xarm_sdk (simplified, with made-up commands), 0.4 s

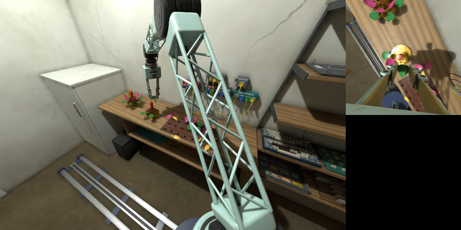R 943 35 226, -1 2 -100, 8 -100 -2, 41. Base. Head -20 37. Camera 62 181 682, 75 -27 -60, -34 -94 0
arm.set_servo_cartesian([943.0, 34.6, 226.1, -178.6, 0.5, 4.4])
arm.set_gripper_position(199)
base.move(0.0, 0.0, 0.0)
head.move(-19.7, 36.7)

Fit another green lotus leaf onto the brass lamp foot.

arm.set_servo_cartesian([996.1, 82.6, 232.2, -178.3, -1.4, 21.0])
arm.set_gripper_position(187)
base.move(-0.1, 0.0, 0.0)
